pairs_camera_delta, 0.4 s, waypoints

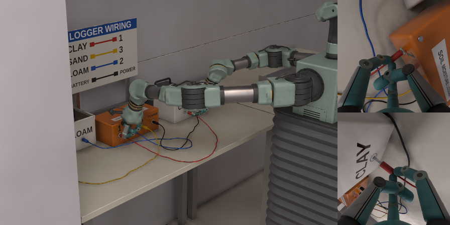R 118 3 2492, -43 82 38, 64 58 -51, 14, tips 0 27 101, 9 3 144, -9 3 144. L -180 89 2252, -31 75 59, -67 -61 42, 18, tips 0 -28 100, 8 -9 145, -8 -9 145. Base. Camera 1821, 0 -93 -37

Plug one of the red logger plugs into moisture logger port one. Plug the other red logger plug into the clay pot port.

R: position x=+0 y=+0 z=+0 grip=-14 thumb thumb_x=+0 thumb_y=+0 thumb_z=+0 index index_x=-8 index_y=-1 index_z=-4 middle middle_x=+7 middle_y=+0 middle_z=-3 | L: position x=+5 y=+4 z=-1 rotation rx=-0.1 ry=+0.1 rz=-0.2 grip=-18 thumb thumb_x=+0 thumb_y=+1 thumb_z=-1 index index_x=-8 index_y=+4 index_z=-5 middle middle_x=+10 middle_y=+5 middle_z=-5
